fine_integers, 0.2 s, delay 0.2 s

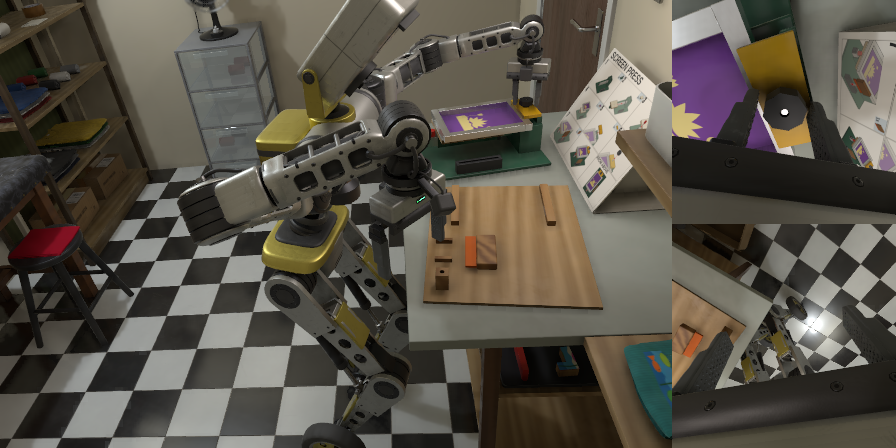R 300 -380 310, 0 1 -100, -51 -86 -1, 110. L 425 552 147, 0 0 -100, 99 -13 0, 49. Base. Camera 466 -1007 836, -34 74 -58, 94 32 -13
29990,-37996,31019,-30243,8215,18,11000,42492,55208,14748,-23607,-20682,3,4900,0,0,0

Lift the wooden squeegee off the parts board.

30408,-38809,29216,-29817,7405,9,8700,42540,55069,17133,-23606,-20682,7,4900,-13,1,-1
